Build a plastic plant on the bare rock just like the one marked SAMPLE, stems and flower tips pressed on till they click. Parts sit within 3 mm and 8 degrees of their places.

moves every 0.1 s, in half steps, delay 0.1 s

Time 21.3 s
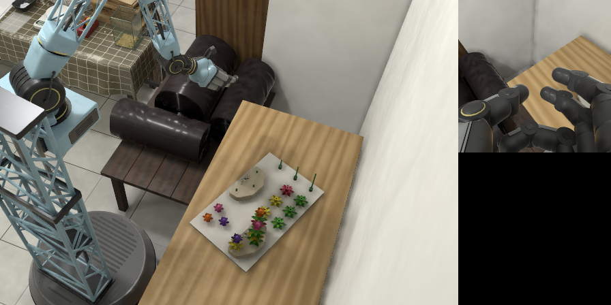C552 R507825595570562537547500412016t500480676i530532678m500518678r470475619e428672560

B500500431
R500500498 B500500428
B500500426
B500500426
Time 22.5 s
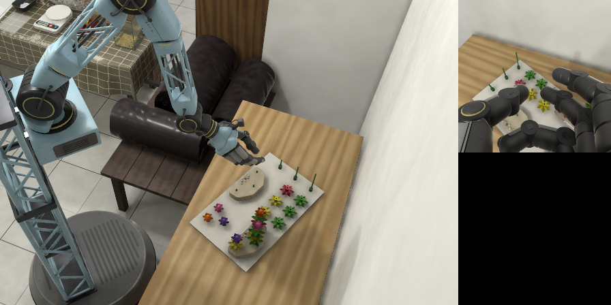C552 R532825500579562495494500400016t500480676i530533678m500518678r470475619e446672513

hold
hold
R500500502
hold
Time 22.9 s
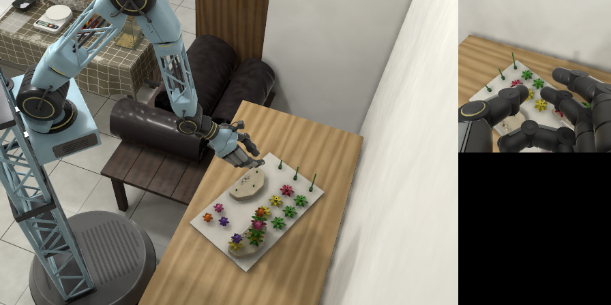C552 R532825499579562494493500400016t500480676i530532678m500518678r470475619e447672511

hold
R520506506500498500500
R544516512500494500500
R564538516500486500500
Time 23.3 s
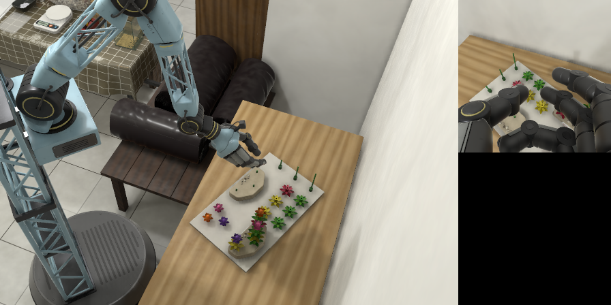C552 R535826500579562495494500400016t500480676i530532678m500518678r470475619e447672511

R570558518500480500500
R570570516500478500500
R568574516500478498500
R566576518502478498500
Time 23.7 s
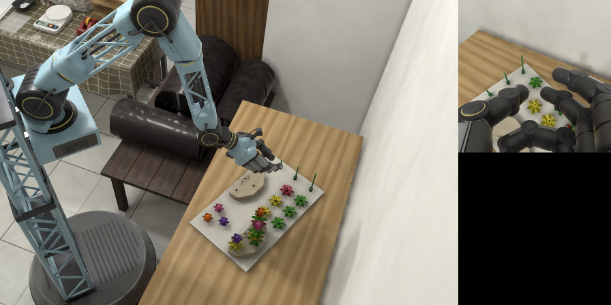C552 R550839504578562505507499400016t500480676i530532678m500518678r470475619e459684507

R566576518502478500500e558582468
R566576516500478500500
R564576516500480500500
R564576514502480498500
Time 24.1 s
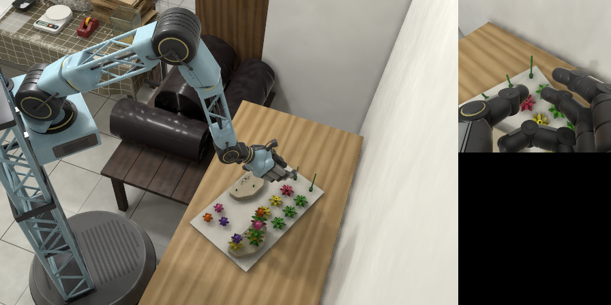C552 R564855508577562518523499403016t500480676i530532678m500518678r470475619e472701501

R564578516502480498500
R564580514500480500500
R564576518500480500500e534596468
R560574514500480500500e528594470
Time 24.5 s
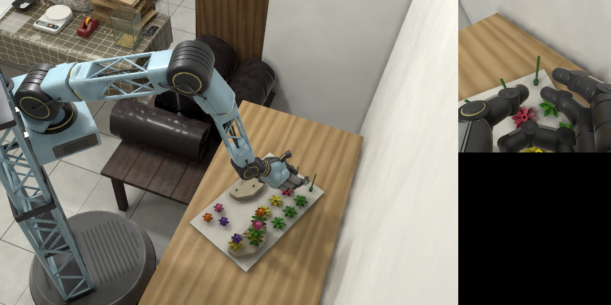C552 R577870511574561528535500406016t500480676i530532678m500518678r470475619e481721492

R554568514500482500500
R542554508500488498500
R528536506502492498500
R514516504
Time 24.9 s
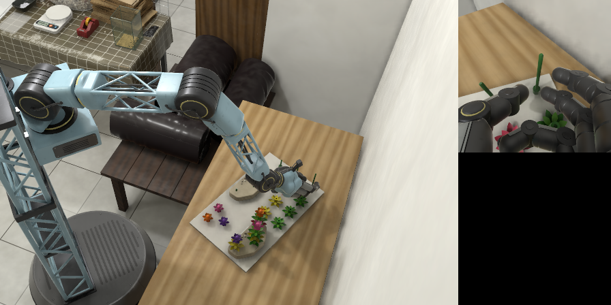C552 R588884514570561536546499411016t500480676i530533678m500518678r470475619e486740487

R504504500500498500500
hold
hold
hold
hold
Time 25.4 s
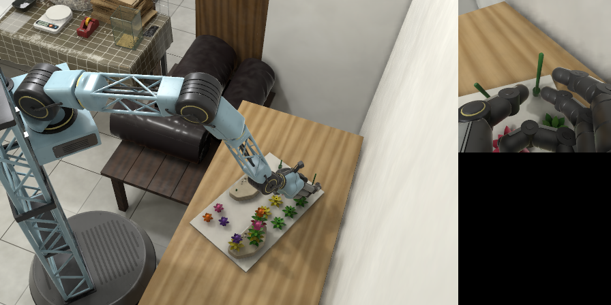C552 R590887514569561538548500412016t500480676i530532678m500518678r470475619e486743486

R508504504
R516508506
R520512508
R520512506
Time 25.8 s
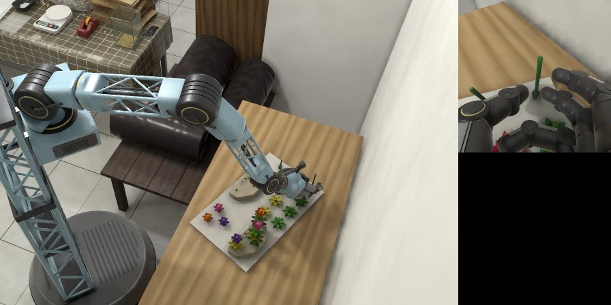C552 R593888515569561538548500412016t500480676i530532678m500518678r470475619e487745486

R514510504
R510506502
R504502502
hold
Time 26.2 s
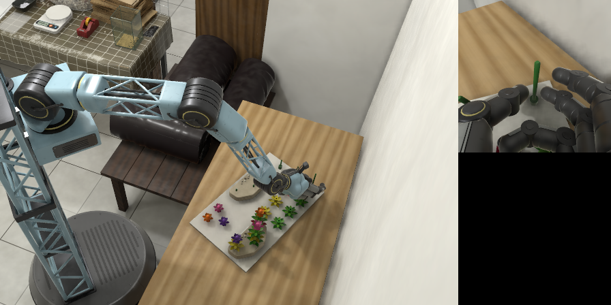C552 R595890516569561538548500412016t500480676i530532678m500518678r470475619e487749486

R500500500
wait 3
Rt500504501m500497501
hold
hold
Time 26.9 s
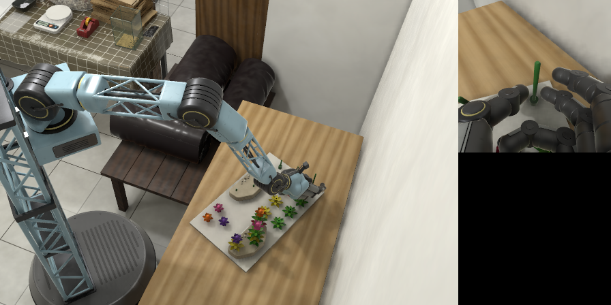C552 R596890516569561538548500412015t500480676i530532678m500518678r470475619e487749486

Rt500504500m500497500
Rm500496500
hold
Rm500496499
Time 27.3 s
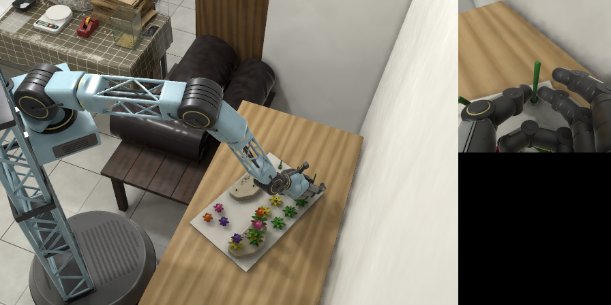C552 R596890516569561538548500412006t500485676i530532678m500514679r470475619e487749486

hold
Rm500497499
Rt500500499m500496499
Rm500495498
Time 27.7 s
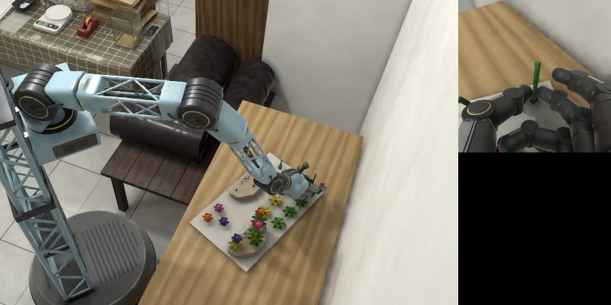C552 R596890516569561538548500412004t500485676i530532678m500512679r470475619e487749486

Rt500500498m500495498
R500498500
R500490500t500502499
R500480500t500503500
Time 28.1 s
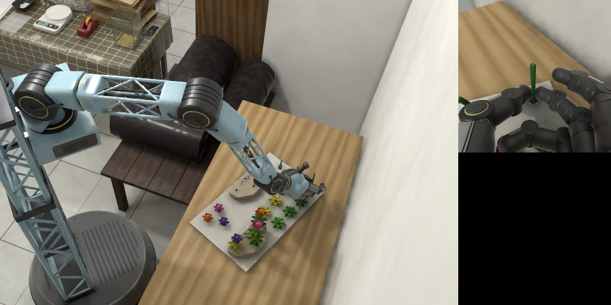C552 R596889516569561538548500412003t500484675i530532678m500510678r470475619e487749486

R498470500
R492466500
R464468498
R432476496e488442510
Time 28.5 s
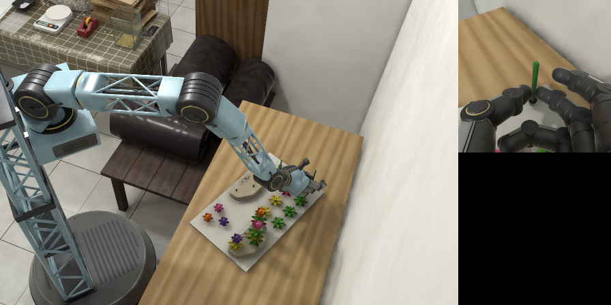C552 R594883516570561538548500412002t500485676i530533678m500510678r470475619e486743486

R408480497
R398482499
R394484497500500500500
R392486497
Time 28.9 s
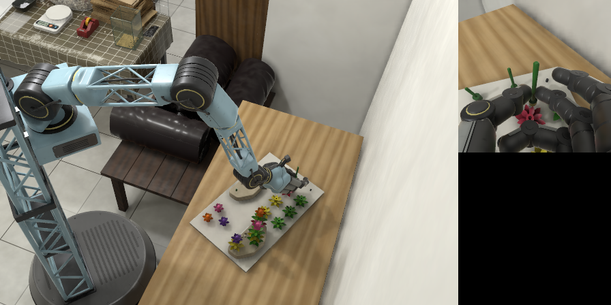C552 R574879515570561538548499412002t500485676i530532678m500510678r470475619e483731487

R392488497
R394488497e486466500
R398490497e488470502
R404496499
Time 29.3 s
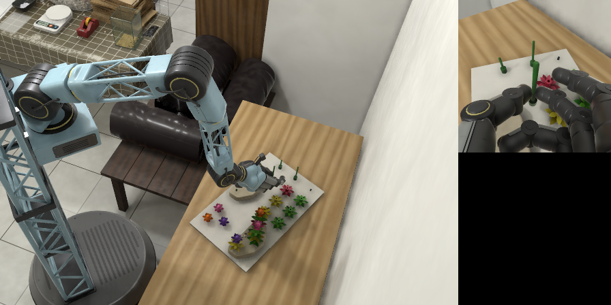C552 R551876514570561537547499412002t500485676i530532678m500510678r470475619e480722487

R426500501
R450502498
R474502500
hold
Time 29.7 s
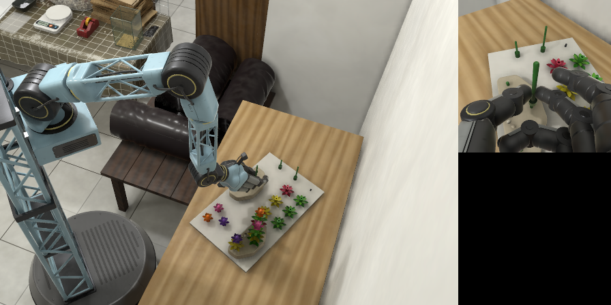C552 R537876513570561537548499412002t500485676i530532678m500510678r470475619e479719487

hold
hold
R500502500
R502502502498500500500
R504504502
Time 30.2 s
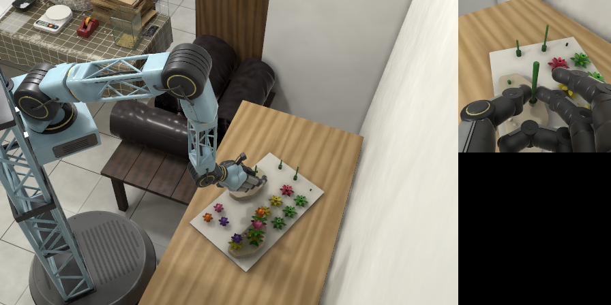C552 R537876513570561538548500412002t500485676i530532678m500510678r470475619e479719486

R502508502
R500510500
R500510500
R500510500
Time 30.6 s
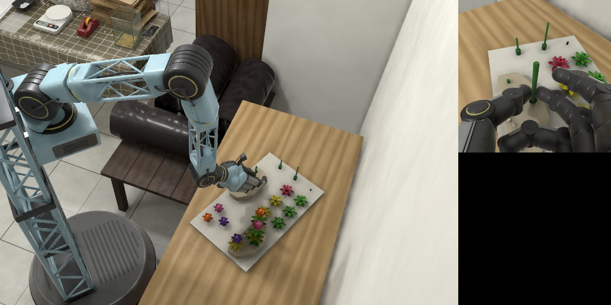C552 R537878514570561537548499412002t500485676i530532678m500510678r470475619e479720487

R500510500
R500510500
R500510500
R498510500
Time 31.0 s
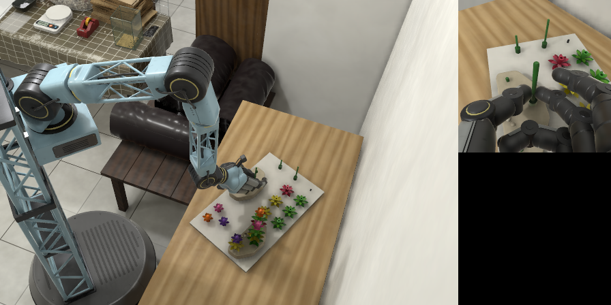C552 R537880514570561537548499412002t500485676i530532678m500510678r470475619e480722487

R498510500
R500508500
hold
hold
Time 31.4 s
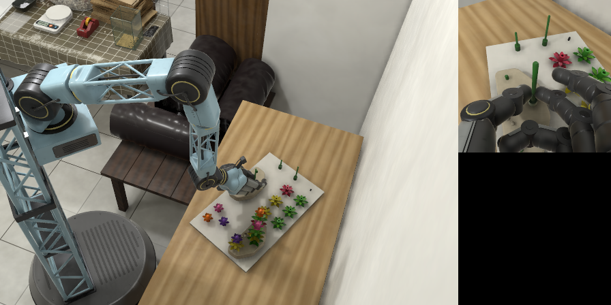C552 R537882514570561537548499412002t500485676i530532678m500510678r470475619e481724487

hold
R500512500
R500526500
R498532500
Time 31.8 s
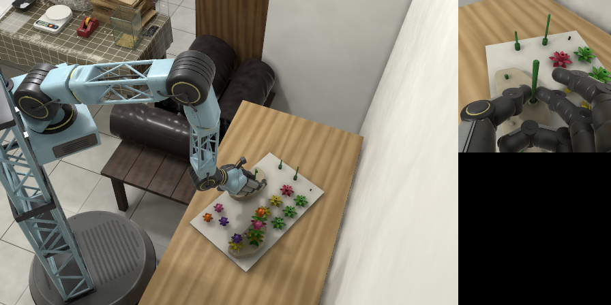C552 R537883514570561537548499412002t500485676i530533678m500510678r470475619e481725487

R498530500
R498524500
R498522500t500501500m500501501
Re506514510
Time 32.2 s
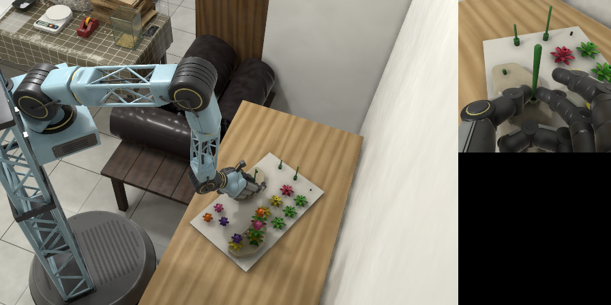C552 R538888514570561537548499412002t500485676i530532678m500510677r470475619e483730486

hold
R498506500498500504500
R498496500
R498494500
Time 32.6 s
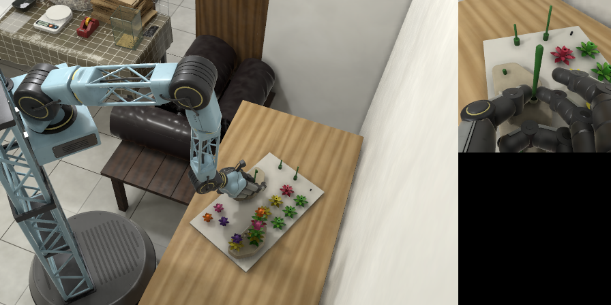C552 R537887514570561537548499412003t500485676i530532678m500511678r470475619e483730487

hold
R500498500
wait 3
Rt500497499m500503500
hold
Rt500497499
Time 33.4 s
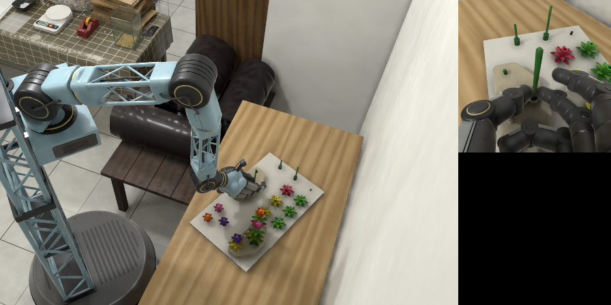C552 R537887514569562537548499412005t500484676i530532678m500512679r470475619e483729487

Rt500495500m500503500
hold
Rt500497501m500503500
hold
Rm500503500
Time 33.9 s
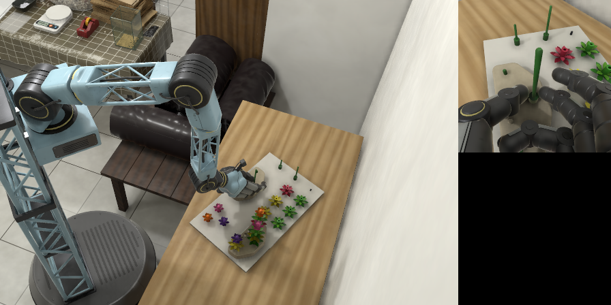C552 R537887514569562537548499412013t500479676i530532678m500516679r470475619e483729487

Rm500502499
Rt500501500m500501499
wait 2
R510480508500502500500
R518456516500504500500
R522430522500510500500
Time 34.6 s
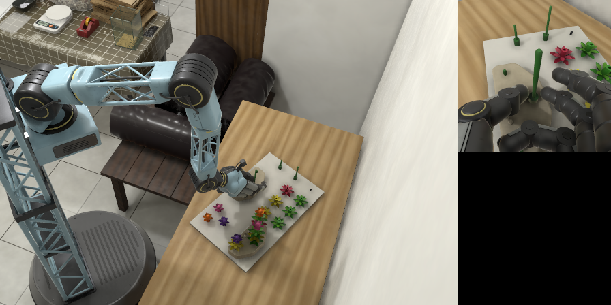C552 R538885514569562537547499412016t500479676i530532678m500518678r470475619e482727488

R520412526500518500500
R512404528502526498500e468410560
R504406532502530498500
R500412538500532498500
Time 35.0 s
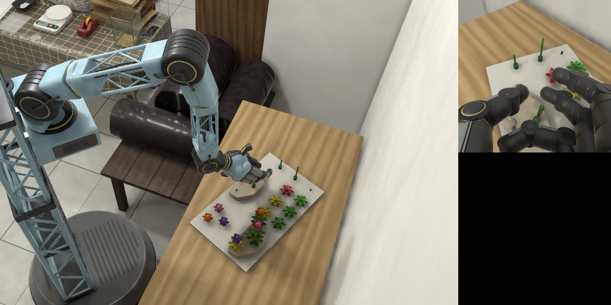C552 R542870518573562530539499408016t500479676i530533678m500519678r470475619e477711496

R504422548500532496500
R522456562500532494500
R545498572500530494500
R554536568500530496500
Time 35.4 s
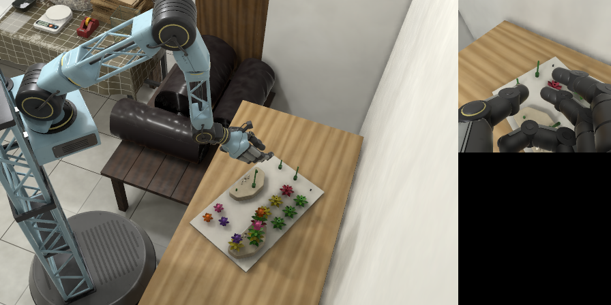C552 R543853527579560514517500402016t500480676i530532678m500519678r470475619e470698513

R550556556500532496500e525566608
R538564544498534496500e525574604
R532570538498536498500e521578596
R528578530498536498500e521586584
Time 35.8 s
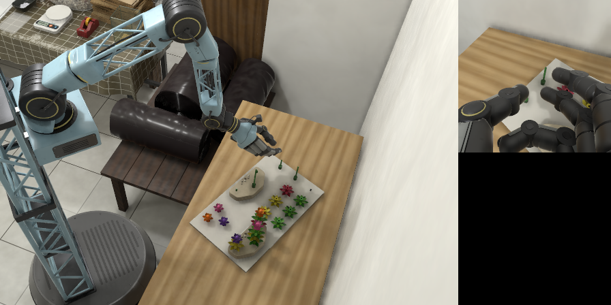C552 R554862541582557494492501400016t500480676i530532678m500519678r470475619e475710534

R524586524498534498500e521596572
R516590520498528498500e518598560
R512588514498520500500
R506572508500512500500
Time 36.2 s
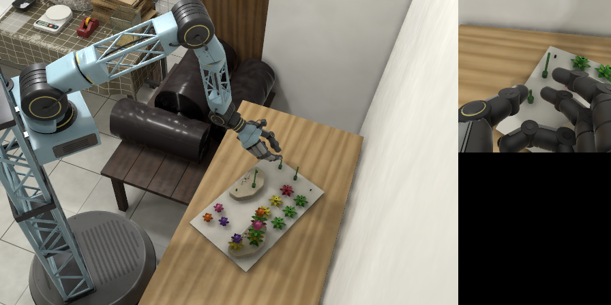C552 R560879546579556475469500405016t500480676i530532678m500519678r470475619e479729549

R504550504500506500500
R500526502
hold
hold
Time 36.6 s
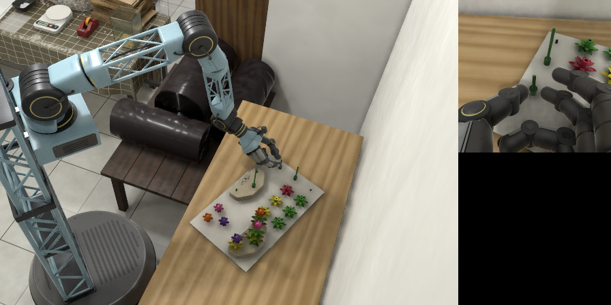C552 R561891547577556470464500407016t500480676i530532678m500519678r470475619e481740552

hold
hold
hold
R502500498
hold
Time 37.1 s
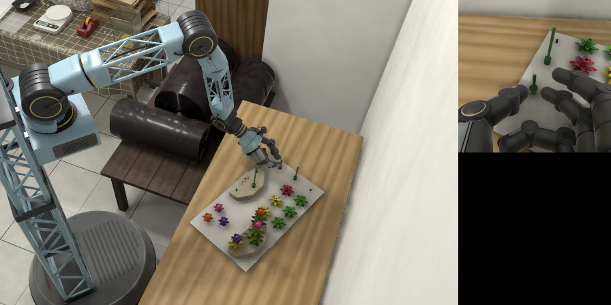C552 R561891547577556470464500407016t500480676i530532678m500519678r470475619e481740552

hold
hold
R506504498
R514510496
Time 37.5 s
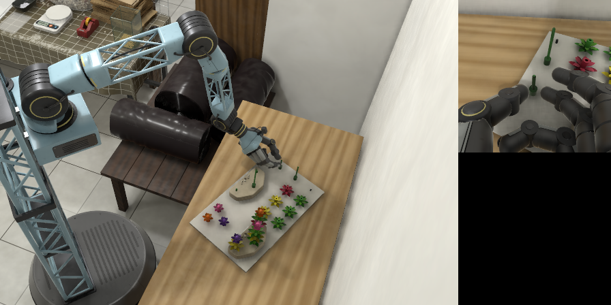C552 R561891547577556470464500407016t500480676i530532678m500519678r470475619e481740552

R520514492
R520516492
R516510496
R510506498
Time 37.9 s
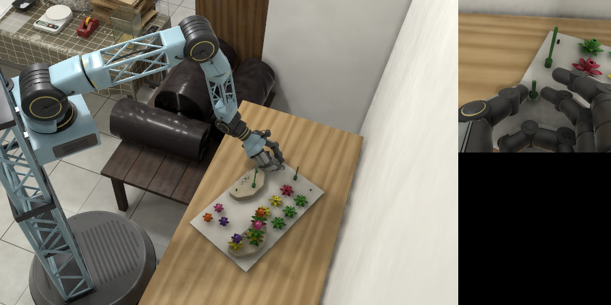C552 R565894545577556470463500407016t500480676i530532678m500519678r470475619e482744551

hold
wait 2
R500500500t500505500m500497501
hold
Rt500505500
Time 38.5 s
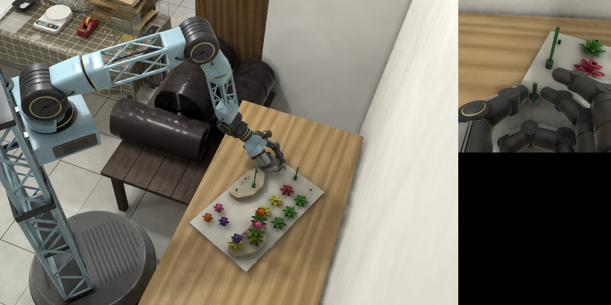C552 R566894545577556470464500407015t500480676i530532678m500518678r470475619e483745551

Rm500497500
Rm500496500
hold
Rm500496499
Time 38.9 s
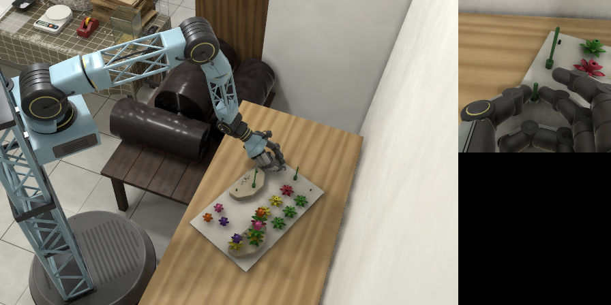C552 R566894545577556470464500407007t500485676i530532678m500515679r470475619e483745551

hold
hold
Rm500497499
Rt500501500m500496499
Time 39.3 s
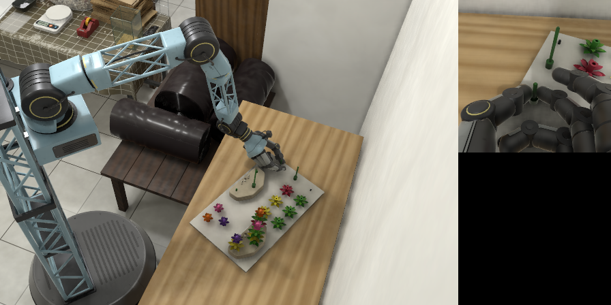C552 R566894545577556470464500407004t500485676i530532678m500512678r470475619e483745551

Rm500495499
Rt500502499
Rt500503499
Rt500504498m500497499
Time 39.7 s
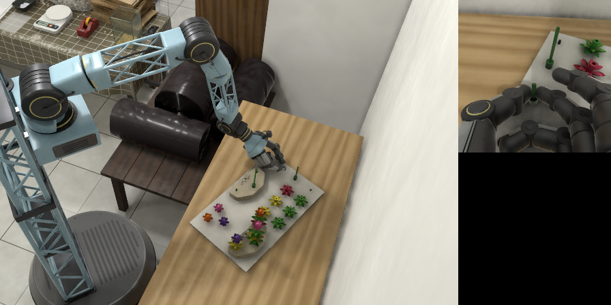C552 R566894545577556470464500407003t500484676i530532678m500510678r470475619e483745551

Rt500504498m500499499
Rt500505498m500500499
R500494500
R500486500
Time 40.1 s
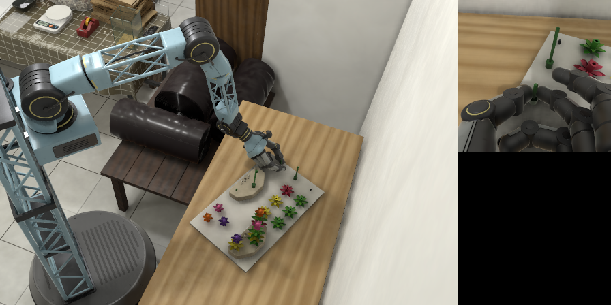C552 R566894545577556470464500407003t500486675i530532678m500511679r470475619e483745551

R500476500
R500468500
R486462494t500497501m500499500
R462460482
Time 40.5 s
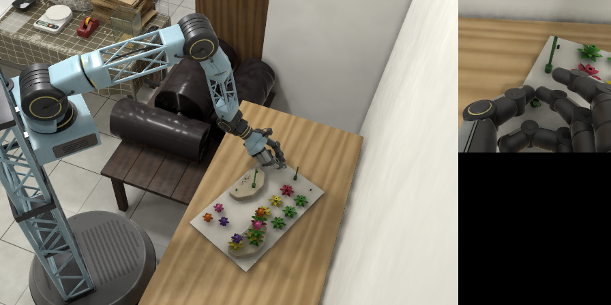C552 R566890545577556470464500407000t500489675i530532678m500511678r470475619e482741550

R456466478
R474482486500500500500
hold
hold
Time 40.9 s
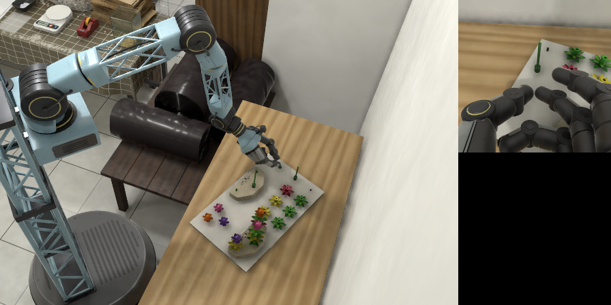C552 R559883542577556470464500407002t500486675i530532678m500511678r470475619e480732548

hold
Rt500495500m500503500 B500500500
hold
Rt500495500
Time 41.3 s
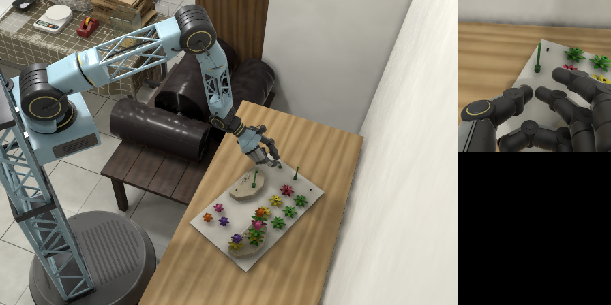C552 R559883542577556470464500407003t500485676i530532678m500511678r470475619e480732548

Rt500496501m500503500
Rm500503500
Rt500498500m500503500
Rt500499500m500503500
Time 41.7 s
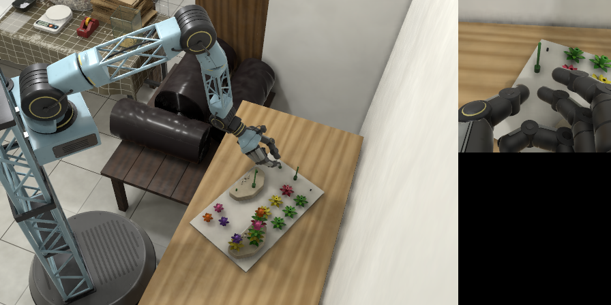C552 R559883542577556470464500407011t500480676i530532678m500514678r470475619e480732548

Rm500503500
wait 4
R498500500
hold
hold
